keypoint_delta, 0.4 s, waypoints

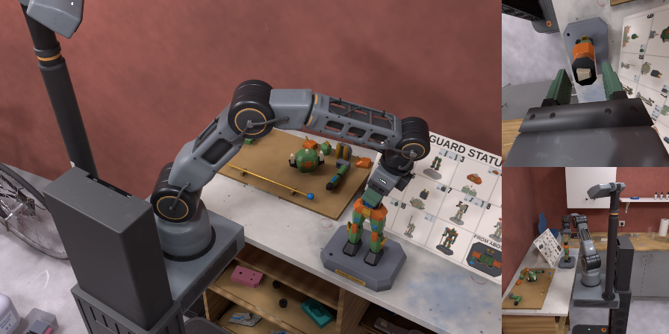R 261 868 934, -27 95 18, 55 -1 84, 52. Base. Camera 1121, -2 64 77, 100 4 0

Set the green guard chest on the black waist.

R485477556509501471510513470 B500500500
